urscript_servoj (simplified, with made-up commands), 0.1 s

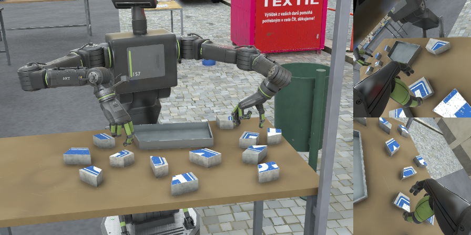R joints 87 56 -82 106 78 -70 26, 499 -214 102, -13 -7 -99, 89 44 -15, 56, tips 15 11 124, 24 83 125, 6 82 125, -10 40 66, -21 40 60. L joints 87 32 -84 43 118 -110 -115, 529 270 87, -1 1 -100, 68 74 0, 72, tips 15 -4 124, 24 -90 125, 6 -90 125, -10 -40 66, -21 -39 60. Torso joints 382. Base. Camera 1871 -469 705, -88 30 -36, 33 94 -3
right: servoj([1.5200, 0.9758, -1.4357, 1.8581, 1.3539, -1.2163, 0.4467])
right: rq_move(105)
right: set_thumb([0.015, 0.011, 0.124])
right: set_index([0.024, 0.083, 0.125])
right: set_middle([0.006, 0.082, 0.125])
right: set_ring([-0.010, 0.040, 0.066])
right: set_little([-0.021, 0.040, 0.060])
left: servoj([1.5191, 0.5639, -1.4620, 0.7584, 2.0536, -1.9165, -2.0107])
left: rq_move(65)
left: set_thumb([0.015, -0.004, 0.124])
left: set_index([0.024, -0.090, 0.125])
left: set_middle([0.006, -0.090, 0.125])
left: set_ring([-0.010, -0.040, 0.066])
left: set_little([-0.021, -0.039, 0.060])
set_torso([0.382])
set_base([0.000, 0.000, 0.0000])

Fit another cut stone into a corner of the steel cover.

right: servoj([1.4727, 1.0718, -1.4167, 1.9732, 1.2687, -1.0929, 0.4950])
right: rq_move(104)
right: set_middle([0.006, 0.082, 0.126])
right: set_ring([-0.010, 0.040, 0.065])
left: servoj([1.5192, 0.5598, -1.4630, 0.7506, 2.0521, -1.9175, -2.0149])
left: rq_move(64)
left: set_thumb([0.015, -0.003, 0.124])
left: set_middle([0.007, -0.091, 0.125])
left: set_little([-0.021, -0.039, 0.059])
set_base([0.000, 0.000, 0.0002])
